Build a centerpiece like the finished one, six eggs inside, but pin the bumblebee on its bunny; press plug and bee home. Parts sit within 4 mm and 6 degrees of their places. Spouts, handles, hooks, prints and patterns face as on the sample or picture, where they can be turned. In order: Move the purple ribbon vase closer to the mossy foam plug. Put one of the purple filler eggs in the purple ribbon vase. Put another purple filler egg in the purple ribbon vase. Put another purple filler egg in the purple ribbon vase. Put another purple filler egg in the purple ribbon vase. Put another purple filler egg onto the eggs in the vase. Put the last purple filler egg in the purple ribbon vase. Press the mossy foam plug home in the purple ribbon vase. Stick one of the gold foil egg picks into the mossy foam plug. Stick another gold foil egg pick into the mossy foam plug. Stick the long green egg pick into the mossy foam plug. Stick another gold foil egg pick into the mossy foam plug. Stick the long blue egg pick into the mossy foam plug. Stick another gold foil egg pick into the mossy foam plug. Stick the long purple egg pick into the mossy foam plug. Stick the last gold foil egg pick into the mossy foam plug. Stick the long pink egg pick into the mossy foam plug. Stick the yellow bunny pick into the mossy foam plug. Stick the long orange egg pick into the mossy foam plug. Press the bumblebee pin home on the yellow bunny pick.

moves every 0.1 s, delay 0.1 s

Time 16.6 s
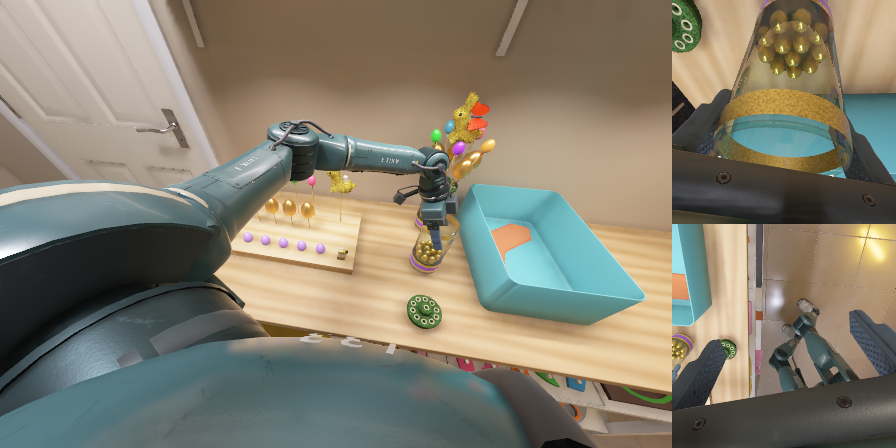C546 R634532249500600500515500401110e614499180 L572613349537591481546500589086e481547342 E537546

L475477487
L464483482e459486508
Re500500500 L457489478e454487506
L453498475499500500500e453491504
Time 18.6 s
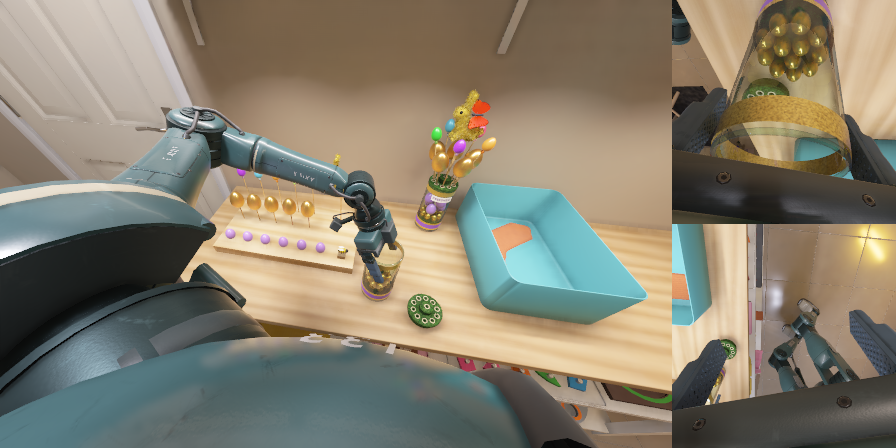C546 R634531249500600500515500401110e614498180 L532616328537591481546500589101e441543343 E537546

hold
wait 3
L500499500
L498494501
L495488502
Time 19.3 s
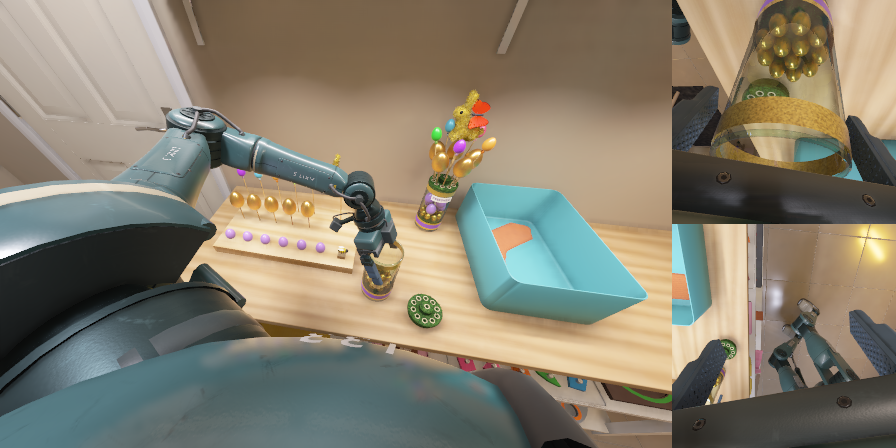C546 R634531249500600500515500401110e614498180 L532616328538591481546500589110e441543344 E537546

L491478504
L488469506
L486466508
L485469507500501501500
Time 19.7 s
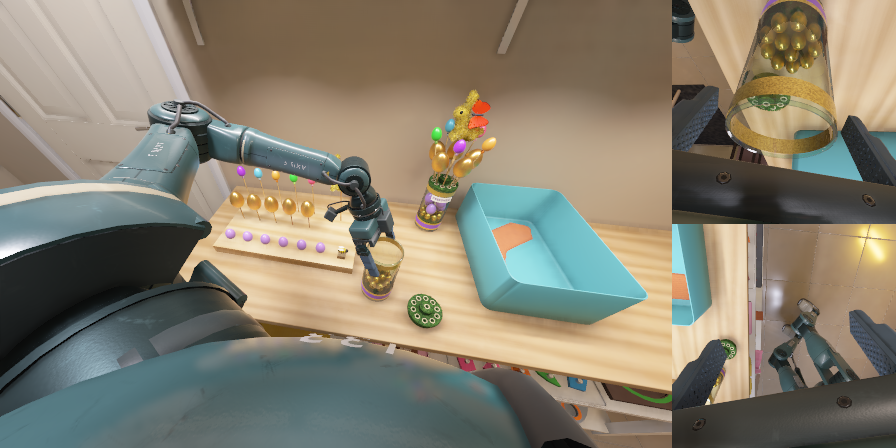C546 R634531249500600500515500401110e614498180 L528607330538591481546500589110e435539342 E537546

L479473507502503502500
L471477508503504503500
L461480510504505503500
L453481511504506504500
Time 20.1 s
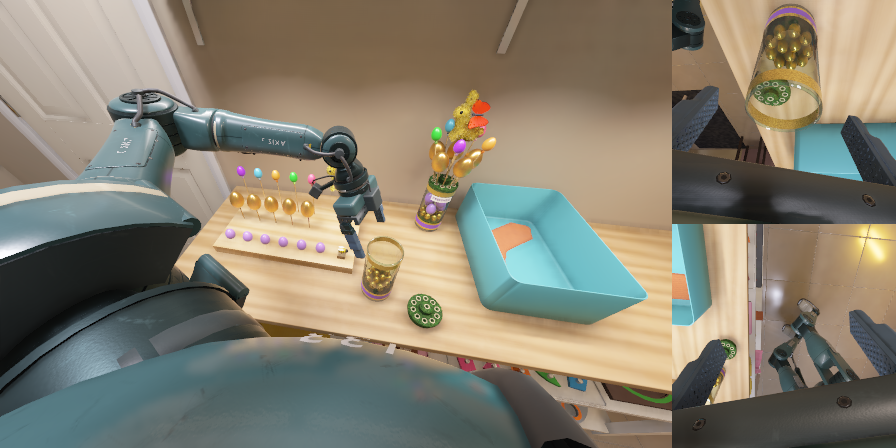C546 R634531249500600500515500401110e614498180 L519595333535592482549498587110e426535339 E537546

L449483511504506504500
L448486511504506504500
L447488511505507505500
L446490511505508506500
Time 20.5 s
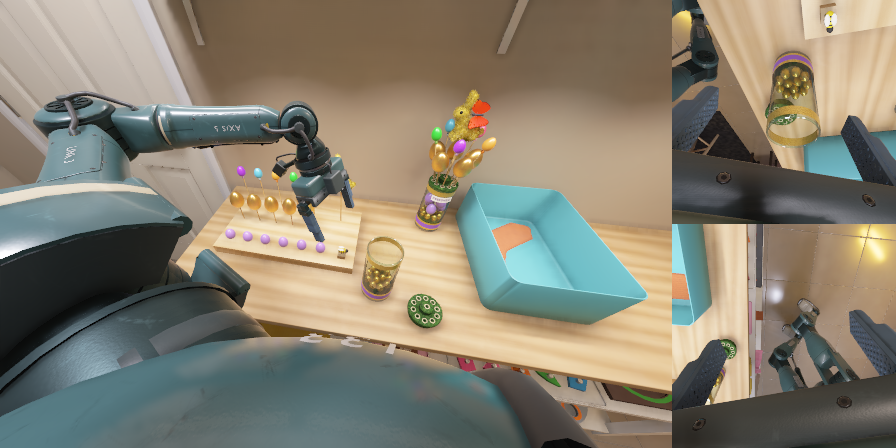C546 R634531249500600500515500401110e614498180 L498588338529595486556495582110e409535328 E537546

L445492511505508506500
L445494511504508506500
L445496512505508506500
L445497512505508507500e481509471
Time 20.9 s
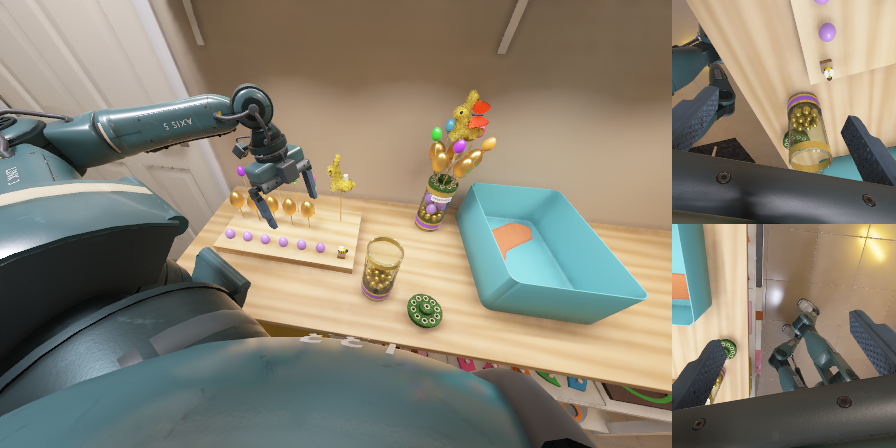C546 R634531249500600500515500401110e614498180 L474584343520598490566494575110e396537315 E537546

L444497512504508507500e483510472
L445498512504508506500e486510473
L445499512504508506500
L446499512504508506500
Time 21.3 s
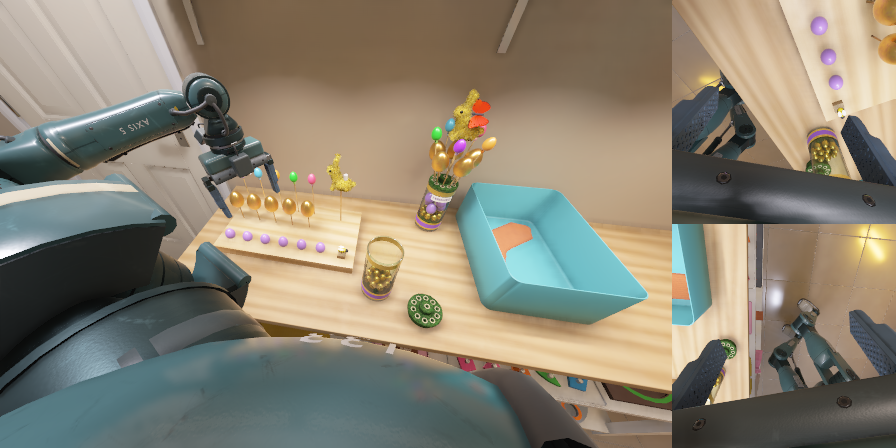C546 R634531249500600500515500401110e614498180 L450583348510599495575496566110e389541303 E537546

L451499511503507506500
L458498510502505505500
L470499507501503504500
L482500504501502502500e498503494
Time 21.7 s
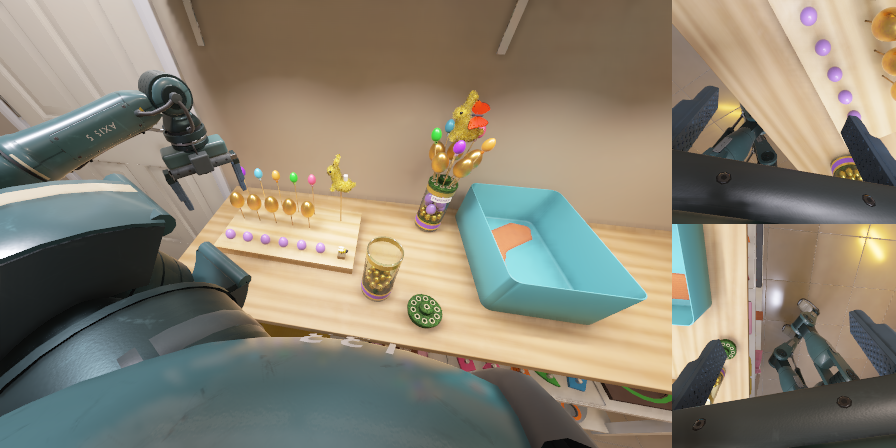C546 R634531249500600500515500401110e614498180 L429582352502600499582499558110e385543294 E537546

L492500502e499503497
Le500501500
hold
hold
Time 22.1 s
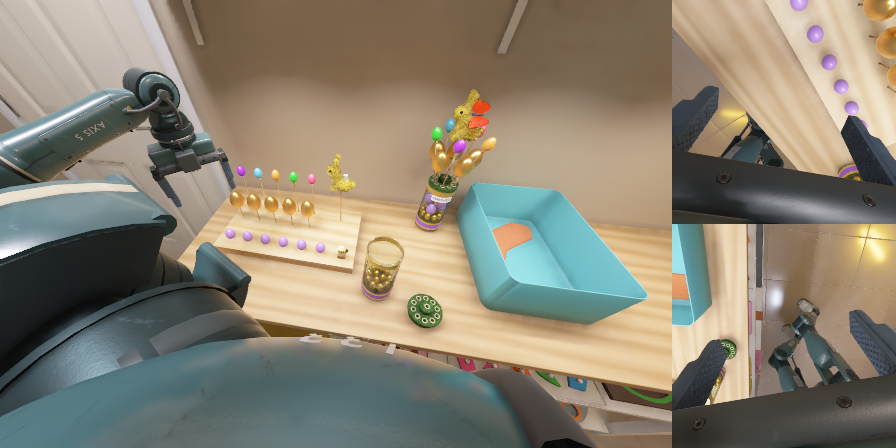C546 R634530249500600500515500401110e614498180 L424582353500600500583500556110e384543292 E537546

L499505502500502500460
L497511505500504500460
L494520510500507500460
L492528513500511500460
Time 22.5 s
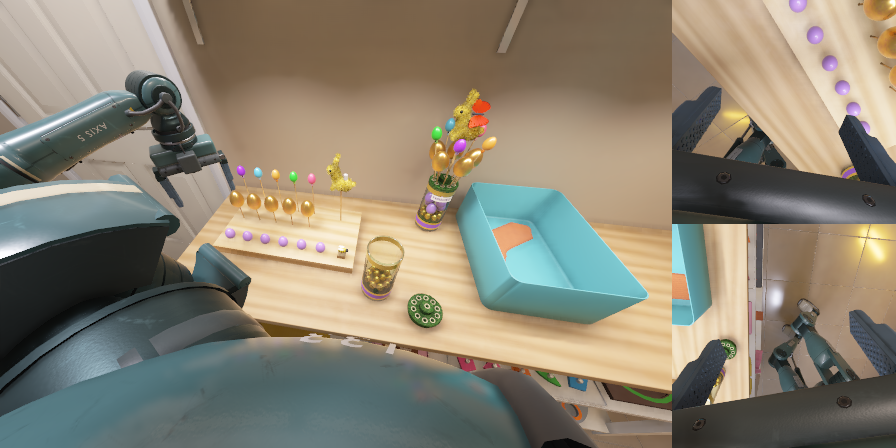C546 R634530249500600500515500401110e614498180 L424584354500600500584500554101e384542292 E537546

L491536515500515501460e502501505
L491541516501517500460
L490545518501517500500
L488547518500516500500
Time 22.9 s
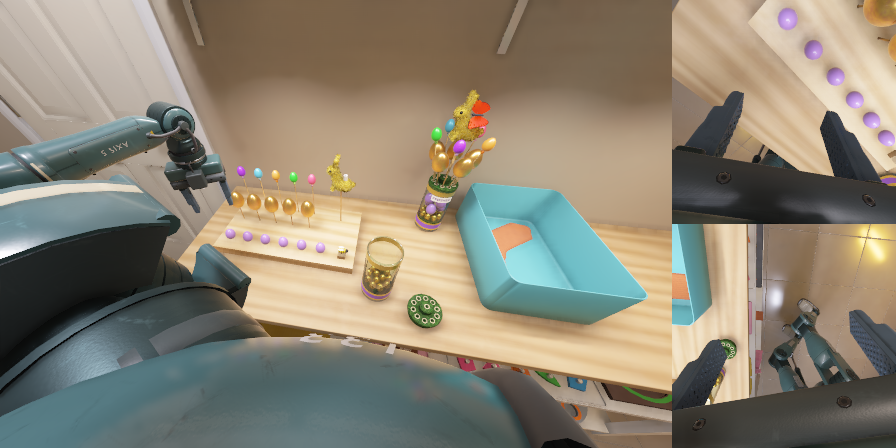C546 R634531249500600500515500401110e614498180 L420599361500600500593500536065e385543295 E537546

L488546519500514500500
L488544520501513500500
L488538519501511501500e512500522
L490532517501508501500
